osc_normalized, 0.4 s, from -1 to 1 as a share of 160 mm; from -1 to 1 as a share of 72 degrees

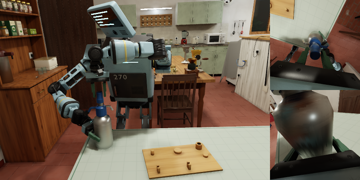R 503 -61 64, 37 88 -30, 92 -39 0, 96. L 500 -67 296, 0 -1 -100, 28 -96 1, 42. Base. Camera 1352 265 610, -94 -16 -31, -16 99 -4

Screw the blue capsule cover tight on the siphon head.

[0.000, 0.000, 0.000, 0.000, 0.000, 0.000, -0.45, 0.001, 0.000, -0.002, -0.001, -0.001, 0.137, 0.72, 0.000, 0.000, 0.000]
